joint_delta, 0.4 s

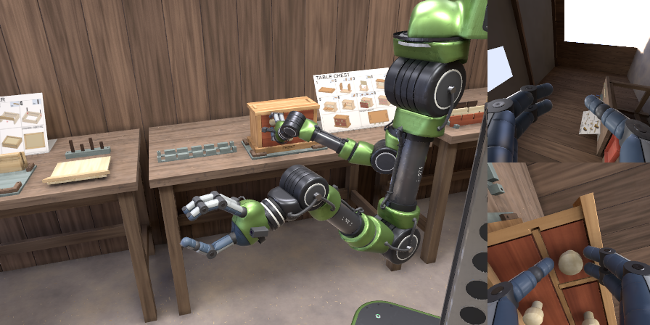R joints -8 12 101 -37 -76 58, 680 -319 954, 66 -75 1, -15 -11 98, 37, tips 0 -27 145, 12 27 146, -12 26 146. L joints 55 0 136 1 -71 0, 390 664 1114, 56 79 25, 15 21 -97, 40, tips 0 29 145, 12 -28 147, -12 -28 147. Torso joints 540. Base. Camera 28 1109 1489, 45 -79 -41, -88 -47 -5

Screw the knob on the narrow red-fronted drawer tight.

R462574370234273159497t500502500i500497500m500497500 Li500500500m500500500 B500500500
